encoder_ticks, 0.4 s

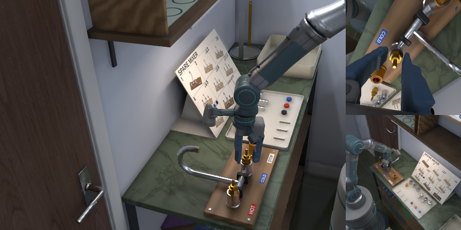R joints -43 17 121 0 37 80, 363 309 88, 4 5 -100, 61 79 6, 38. Torso joints 142. Base. Camera -363 1015 924, 70 -45 -55, -58 -81 -8
1561,2246,3429,2052,2474,2963,38,142,0,0,2048

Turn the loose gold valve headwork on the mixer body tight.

1565,2245,3431,2116,2499,2293,38,142,0,0,2048
